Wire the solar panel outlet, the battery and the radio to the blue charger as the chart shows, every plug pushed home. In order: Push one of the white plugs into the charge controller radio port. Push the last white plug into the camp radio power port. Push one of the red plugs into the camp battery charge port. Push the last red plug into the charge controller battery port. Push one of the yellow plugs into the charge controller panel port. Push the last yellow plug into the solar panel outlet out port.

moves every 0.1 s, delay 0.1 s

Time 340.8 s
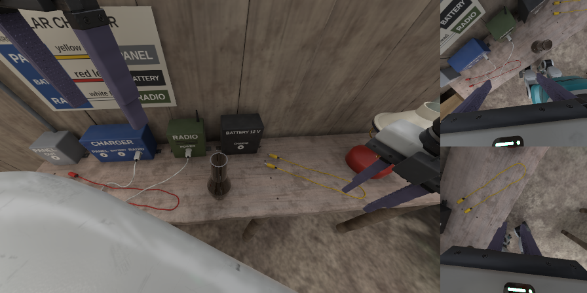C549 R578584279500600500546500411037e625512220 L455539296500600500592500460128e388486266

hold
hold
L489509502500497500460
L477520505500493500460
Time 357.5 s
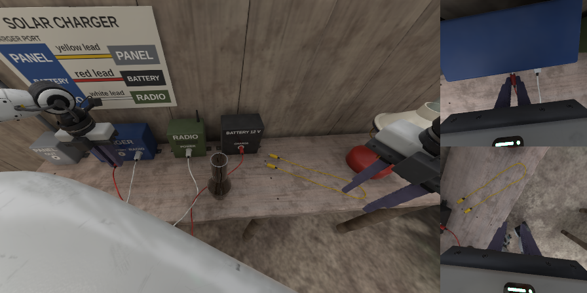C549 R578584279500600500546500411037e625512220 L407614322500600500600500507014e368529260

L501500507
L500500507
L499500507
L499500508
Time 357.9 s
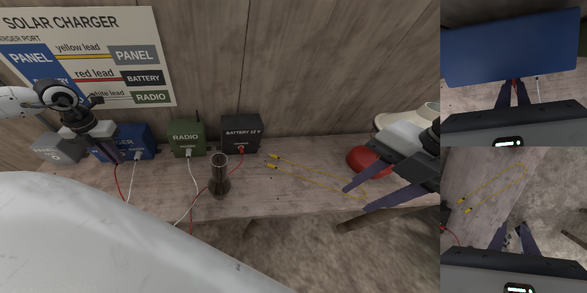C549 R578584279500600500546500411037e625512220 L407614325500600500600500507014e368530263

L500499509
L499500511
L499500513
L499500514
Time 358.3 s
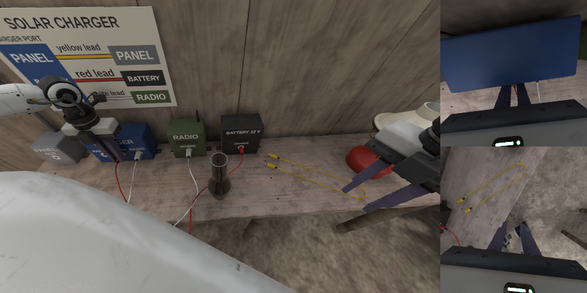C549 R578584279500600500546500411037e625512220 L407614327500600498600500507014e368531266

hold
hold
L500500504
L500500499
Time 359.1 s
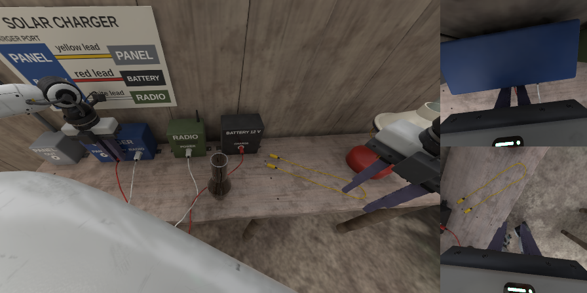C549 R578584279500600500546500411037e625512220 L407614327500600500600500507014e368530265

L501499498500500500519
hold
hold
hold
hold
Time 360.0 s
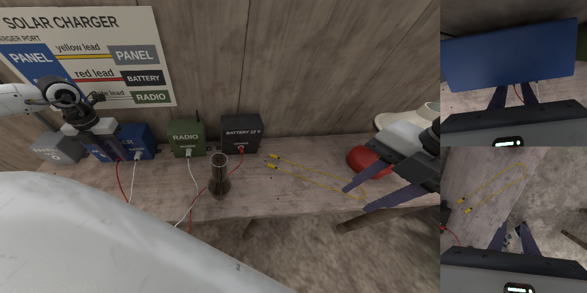C549 R578584279500600500546500411037e625512220 L407613327500600500600500508033e368530265

L534479494500491500500
L552485496499489500500
L561491498499488500500
L563496500500487500500
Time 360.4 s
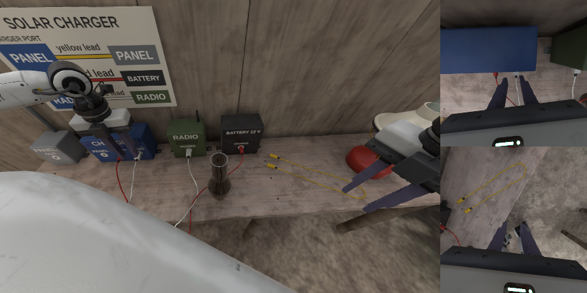C549 R578584279500600500546500411037e625512220 L425605325500600500598500522033e370532271

L564498500500487499500
L564499500500487499500e533517553
L563499501500487499500
L563499502500487499500
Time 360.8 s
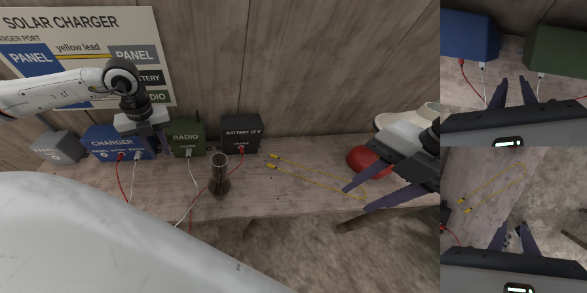C549 R578584279500600500546500411037e625512220 L453604325499600500592501540033e382541294

L564499501500487499500
L564499501500487499500
L563500501500487499500
L563500501500487499500
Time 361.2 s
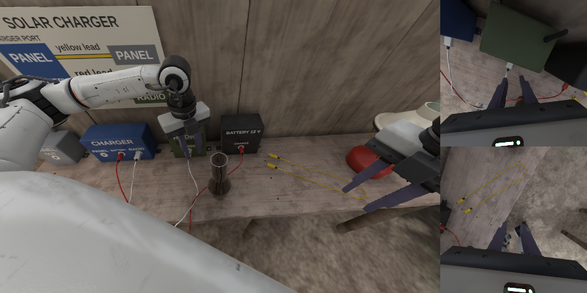C549 R578584279500600500546500411037e625512220 L481604326499600500582501558033e404546314

L563501501500487499500e561500521
L564502500500487499500e560500515
L564503500501487499500
L563505500501487499500
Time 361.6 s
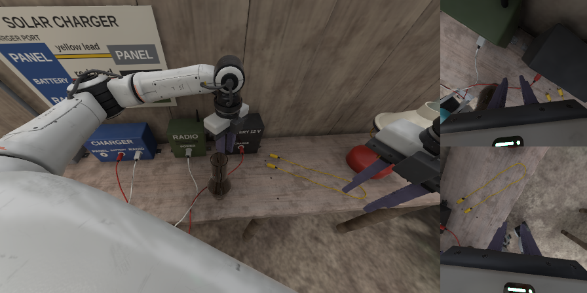C549 R578584279500600500546500411037e624512220 L509604326499600499569501573033e432548323

L563507500501487499500
L563510500501487499500
L561514500501487498500
L557519501501488498500
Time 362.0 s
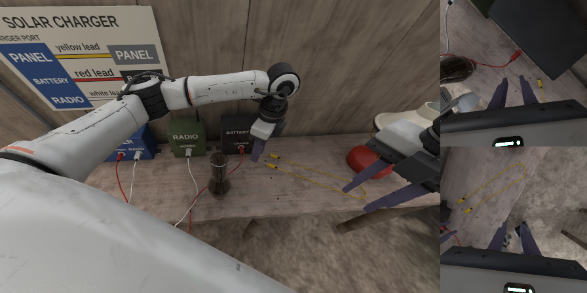C549 R578584279500600500546500411037e624512220 L536608325498600499553501585033e459548322

L541523501500491499500
L524522501501494499500
L510514502501496498500
L503506502
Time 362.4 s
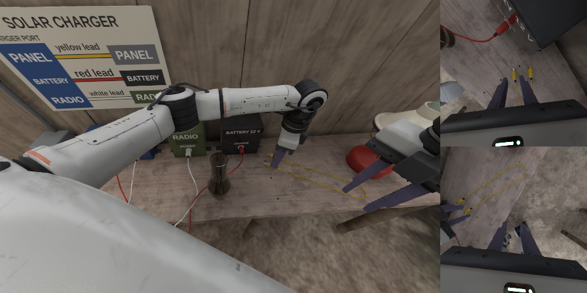C549 R578584279500600500546500411037e624512220 L552616325499600500542501591033e478551316

hold
hold
hold
hold
L499507500
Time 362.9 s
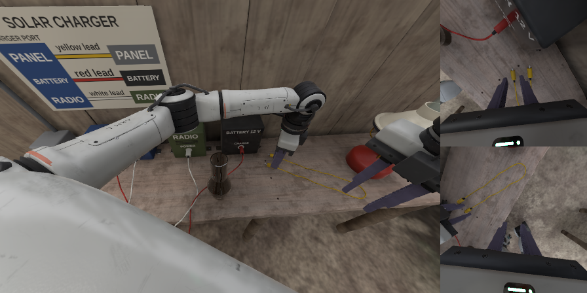C549 R578584279500600500546500411037e625512220 L552617326500600500541500591033e478551316

L499515500
L499518501500499500500
L500516500
L500509500500500500500
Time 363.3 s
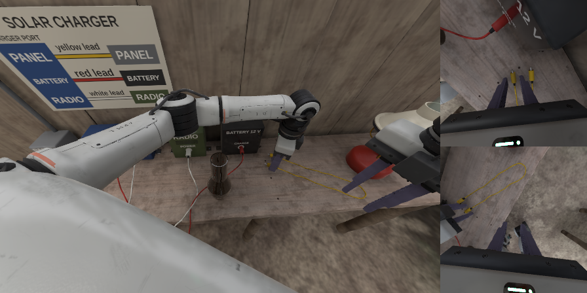C549 R578584279500600500546500411037e625512220 L552623326500600500540500592033e477554315

hold
hold
L500500500500500500467
hold
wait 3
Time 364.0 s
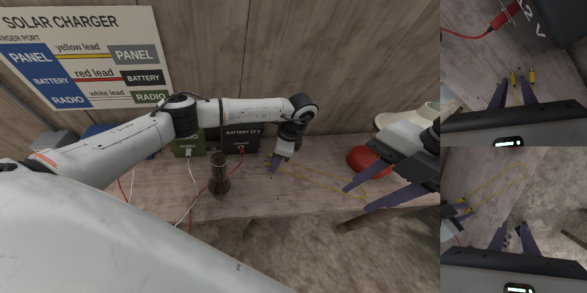C549 R578584279500600500546500411037e625512220 L552624326500600500540500592025e477555315

hold
hold
hold
L495488500500501500500
L488475501500502500500
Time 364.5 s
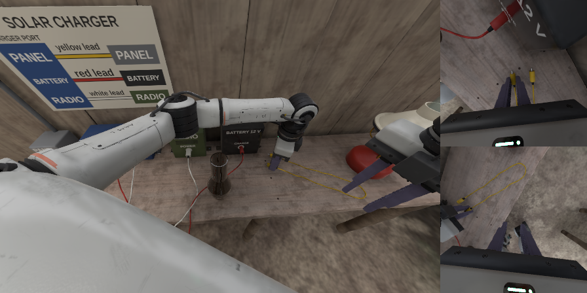C549 R578584279500600500546500411037e625512220 L551624326500600500541500591013e477555315

L476468503
L465468503
L457471504500501501500
L453477504
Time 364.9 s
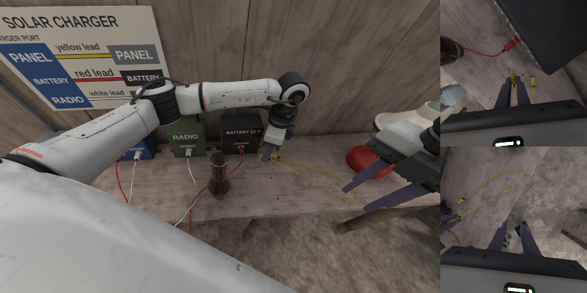C549 R578584279500600500546500411037e625512220 L539610327501600501542499591013e467550320

L451482504499502501500
L449486504
L448489504499503501500
L447492502499504501500
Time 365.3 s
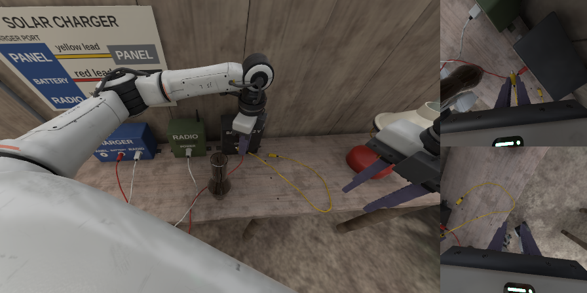C549 R578584279500600500546500411037e625512220 L518603329501600501545499589013e446547324

L447495501499505501500
L447496500499506501500
L448497498499507501500
L448498497500508501500
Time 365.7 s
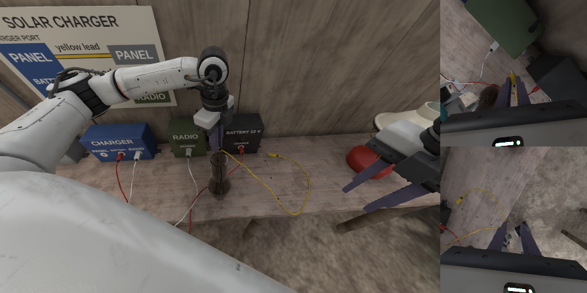C549 R578584279500600500546500411037e625512220 L495600329501600500552499585013e424546322

L447499496500509501500
L447499495499510501500
L448499494499511501500
L448500494499511501500
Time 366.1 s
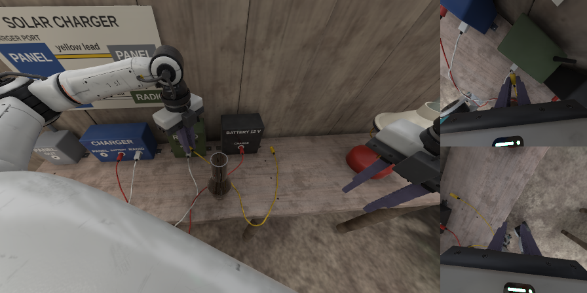C549 R578584279500600500546500411037e625512220 L472599327501600500564499577013e402544312

L448501494500511501500
L448501494500512501500
L448501493499513501500
L449502494499513500500
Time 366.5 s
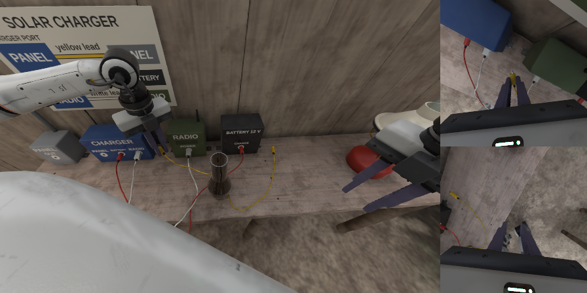C549 R578584279500600500546500411037e625512220 L449600324500600500577500564013e383540295

L448503495500514500500
L448503494500515501500
L449505494500515501500
L449507494500515501500
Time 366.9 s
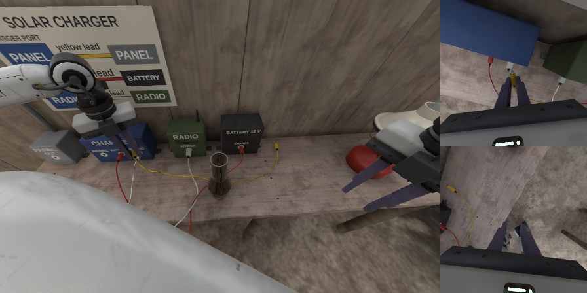C549 R578584279500600500546500411037e625512220 L426601322500600500589500546013e371534274

L449510493500515501500e492488459
L450512493500516501500e495491464
L451516495500516501500e497493470
L454519497500515501500
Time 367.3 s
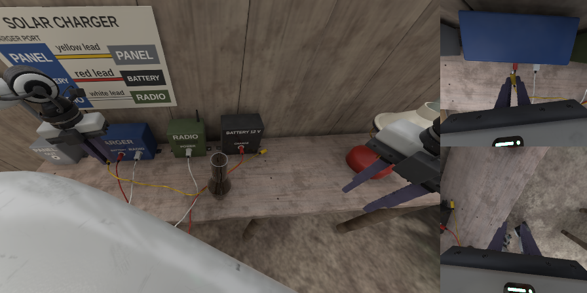C549 R578584279500600500546500411037e625512220 L404606319500600500597500524013e367528256

L466519502500513501500
L478516507500509501500
L489510507500505501500
hold
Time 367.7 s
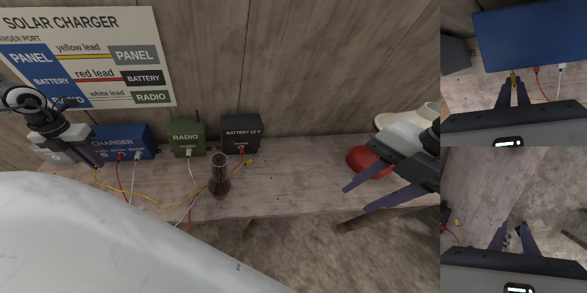C549 R578584279500600500546500411037e625512220 L390614320500600499600500508013e367527251

hold
hold
hold
L502500504
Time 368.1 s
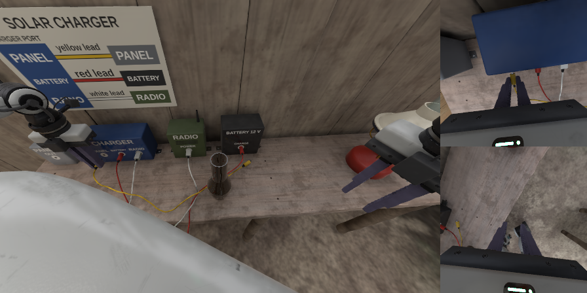C549 R578584279500600500546500411037e625512220 L390614320499600500600501507013e367527252

L503500507
L502500508
L500500507
L500500507
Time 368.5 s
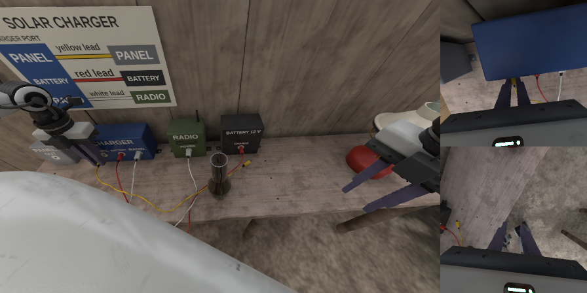C549 R578584279500600500546500411037e625512220 L391614323500600500600500507013e367527254

L499499508
L500499510
L500500512
L500500513
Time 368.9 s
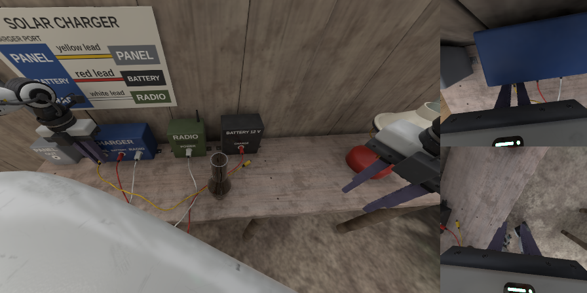C549 R578584279500600500546500411037e625512220 L391614325500600498600501508013e367528258

L499500514
hold
L500501509
L500501504
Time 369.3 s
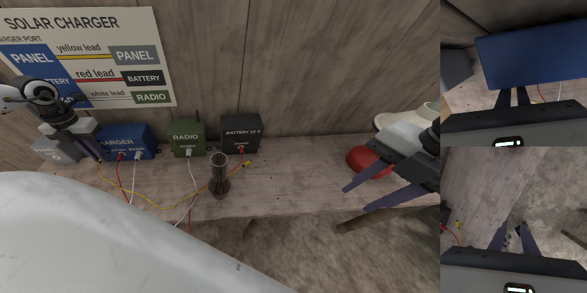C549 R578584279500600500546500411037e624512221 L390614327500600497600501507013e367529260

L501501499
L501500498
hold
hold
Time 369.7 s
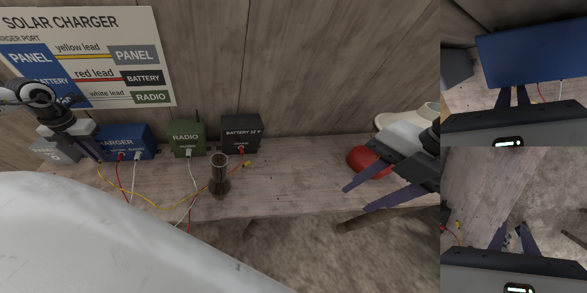C549 R578584279500600500546500411037e625512220 L390614326499600500600501508013e367528257

L501500499500500499519
hold
hold
hold
hold
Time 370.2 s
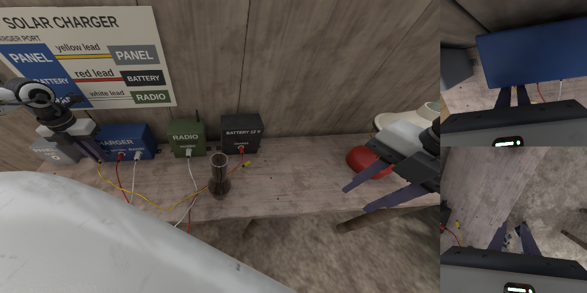C549 R578584279500600500546500411037e625512220 L390614326500600500600500508013e367528257

L500500499
L503494498500502501500
L509483495500504501500
L523477494500507502500e500503501
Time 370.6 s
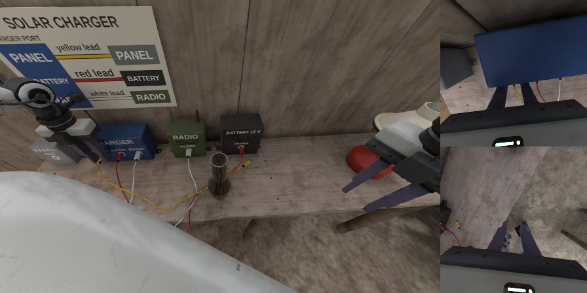C549 R578584279500600500546500411037e625512220 L391613325500600500600500506032e367528257

L541479495500510503500e501508513
L554485498500512504500
L559490499500513504500
L561494500500514502500
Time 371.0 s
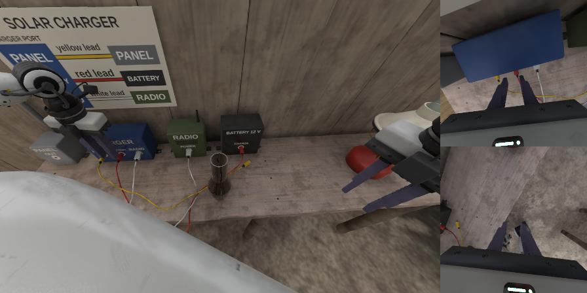C549 R578584279500600500546500411037e625512220 L407604324495600501600505492032e368530262

L561496502500514502500
L561497503500513502500
L561496503500513501500
L561496503500513501500
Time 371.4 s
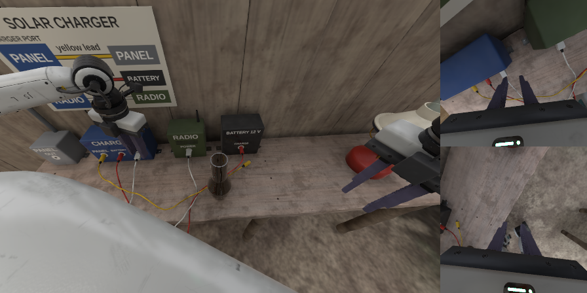C549 R578584279500600500546500411037e625512220 L434602324491600503596509472032e376538285

L561496503501514501500e547515552
L561497504501514501500e551510547
L561497504501514501500e556505542
L562498502501515501500e557498536
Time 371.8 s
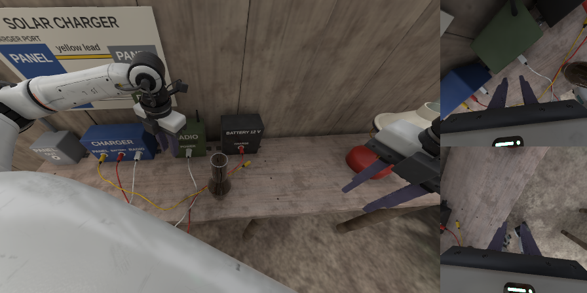C549 R578584279500600500546500411037e625512220 L461600326489599505587512453032e396544308

L562500502501516501500e558487530
L562502503502516501500e557489523
L562503503502516501500e558496517
L562506501502517500500e558501511
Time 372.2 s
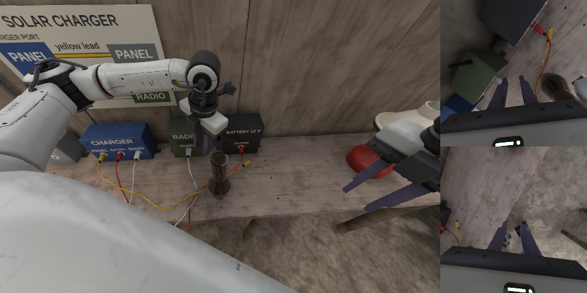C549 R578584279500600500546500411037e624512220 L488600327488599510574515434032e422541322

L562508500502518500500e556501506
L561509500503519501500e556499501
L560511499503519501500e556502496
L550514500503517500500
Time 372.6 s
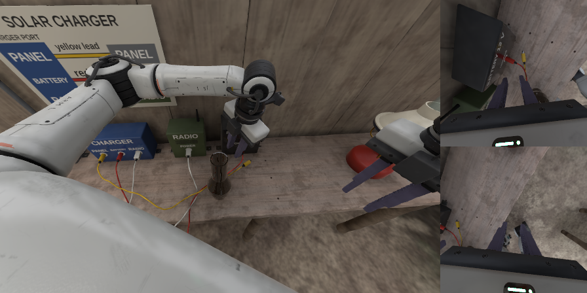C549 R578584279500600500546500411037e625512220 L515603328489598516553519418032e449541325

L533519502502513500500
L517517502502508499500
L506509501
L501502501500501499500
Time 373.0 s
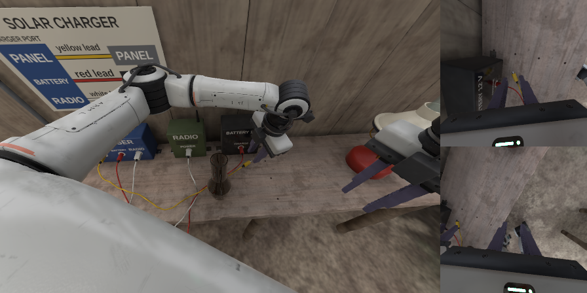C549 R578584279500600500546500411037e624512220 L531610328491597521536523409032e463543322

hold
hold
L499509502500499499492
L498518503499498499500
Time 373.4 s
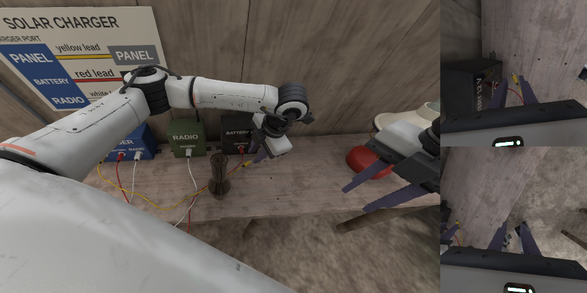C549 R578584279500600500546500411037e625512220 L532611328492597521535522409032e463544322

L497521504499498500500
L497521505499498500500
L498521505
L498518505499498499475
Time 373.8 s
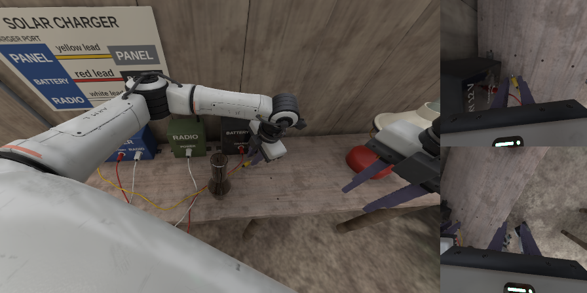C549 R578584279500600500546500411037e625512220 L530619330492598519538521410024e462548322

L499512503
L499508501
hold
hold
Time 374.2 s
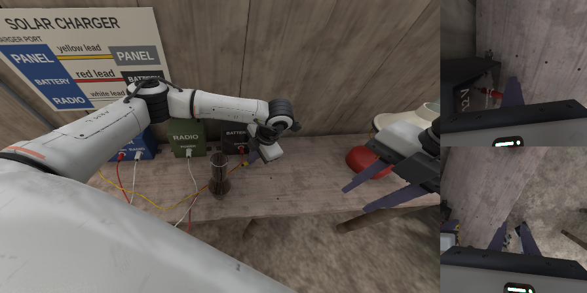C549 R578584279500600500546500411037e625512221 L530622331492598519540520411000e461550322

hold
L499509500
L502509498497501499500
L507508495494503498500
L512508491491504496500
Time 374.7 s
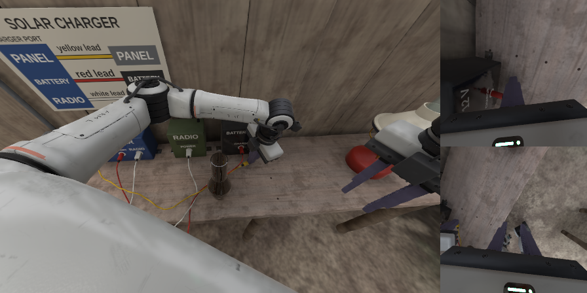C549 R578584279500600500546500411037e625512220 L531622331492598517539519410000e461550322

L516508490490504495500
L516508491490504495500
L514508493492504495521
L508502495
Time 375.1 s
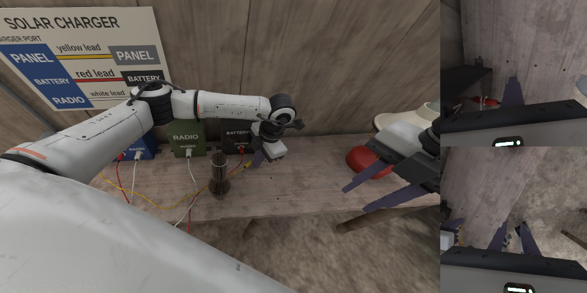C549 R578584279500600500546500411037e625512220 L536624327497600504535505406000e463552321

L502499498499501498500
hold
hold
L496500498
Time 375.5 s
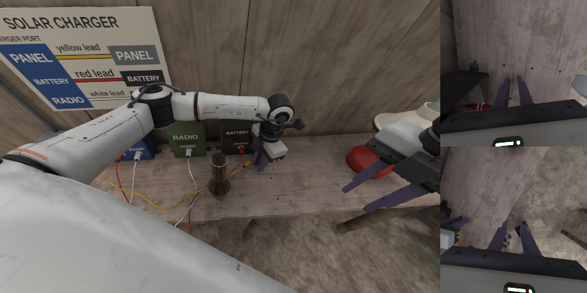C549 R578584279500600500546500411037e625512220 L538625325500600500533500406021e463553321

L492501495
L490501495
L491501495
L495501497
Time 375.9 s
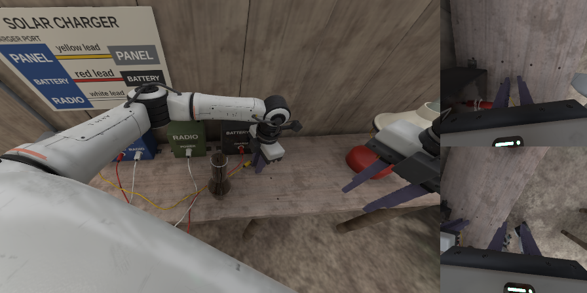C549 R578584279500600500546500411037e625512220 L535625324501600500533500406021e460553322

hold
L500500500
L500500500499500501479
hold
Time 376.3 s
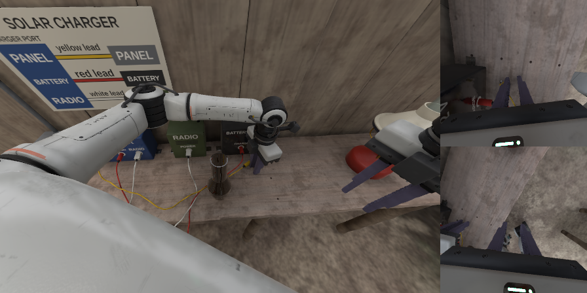C549 R578584279500600500546500411037e625512220 L533625323500600500533500406021e458553322

L500500500500500500500
hold
L500500500
hold
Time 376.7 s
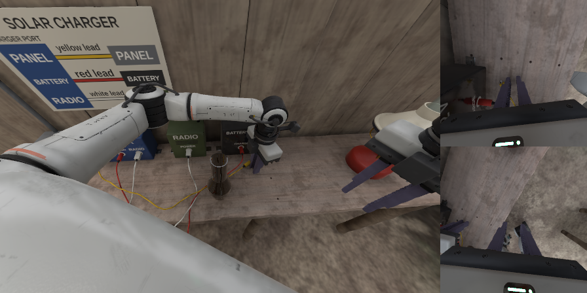C549 R578584279500600500546500411037e625512220 L533625323500600500533500406005e459553322

hold
hold
L499492500
L498485499500500500540
